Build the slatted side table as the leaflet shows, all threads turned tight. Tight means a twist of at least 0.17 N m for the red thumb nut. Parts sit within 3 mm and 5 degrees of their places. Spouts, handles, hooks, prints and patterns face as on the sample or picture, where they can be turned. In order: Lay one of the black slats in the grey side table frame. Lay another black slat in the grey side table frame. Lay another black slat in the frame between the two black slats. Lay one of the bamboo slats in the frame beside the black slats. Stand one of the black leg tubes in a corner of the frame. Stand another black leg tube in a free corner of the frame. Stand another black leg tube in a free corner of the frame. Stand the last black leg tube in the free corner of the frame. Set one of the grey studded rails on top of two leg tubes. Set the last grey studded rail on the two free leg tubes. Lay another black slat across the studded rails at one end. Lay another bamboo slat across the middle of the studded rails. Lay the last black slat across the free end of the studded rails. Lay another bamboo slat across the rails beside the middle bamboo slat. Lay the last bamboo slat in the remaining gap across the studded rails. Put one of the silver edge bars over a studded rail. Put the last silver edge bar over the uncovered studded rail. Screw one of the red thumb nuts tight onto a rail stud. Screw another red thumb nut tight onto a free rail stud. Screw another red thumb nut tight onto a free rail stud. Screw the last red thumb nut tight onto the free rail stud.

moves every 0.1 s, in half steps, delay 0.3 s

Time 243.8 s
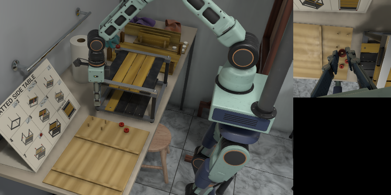C539 R465717519498600500496500600023e531591525

R560476561499464498500
R561484563500464500500
R560488561502464499500
R560488561501462497500
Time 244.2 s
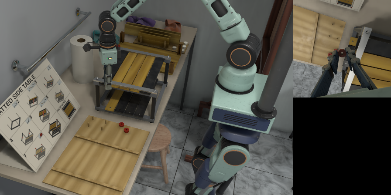C539 R476705531499600500473500596023e543580531

R560488561499462498500
R559486559500464500500e554484533
R559486559500464500500
R560488561501464497500
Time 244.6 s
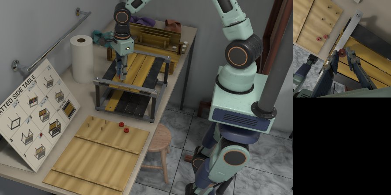C539 R490702544499600500447499585023e555574537

R560488561501464497500
R559488559500464500500
R560486561500464500500
R560486561500462500500
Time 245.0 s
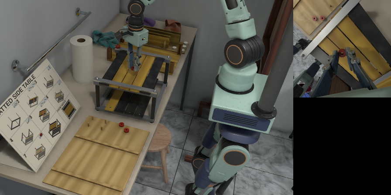C539 R503699558500600500426499567023e567571544

R559488559499464498500
R559488559501464497500
R557486560502464499500
R560486561500462500500
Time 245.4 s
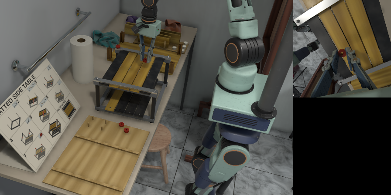C539 R517696571499600500410499544023e578568547

R560488561500462500500
R558488562500464500500
R556488558502466499500
R552490551502468499500
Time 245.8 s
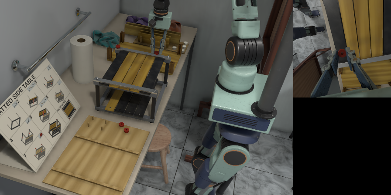C539 R530693584500600500401500517023e588567549

R541494542500474500500
R528500531500482500500
R516512517502490499500
R507518505
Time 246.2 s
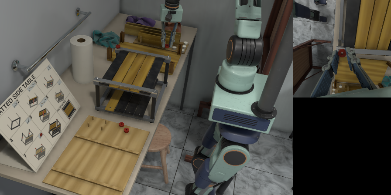C539 R542690596500600500400500492023e597567552

R500514500
R498504501500500500500
hold
hold
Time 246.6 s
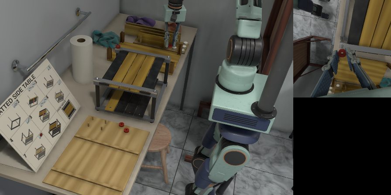C539 R545693600500600501401500486023e599569554

R500506500
R500516500
R500530500
R502540499
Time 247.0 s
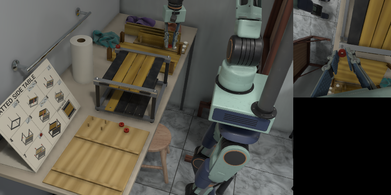C539 R545693600500600501401500485023e599569555

R500538500
R500532500
R500524500
R501518497
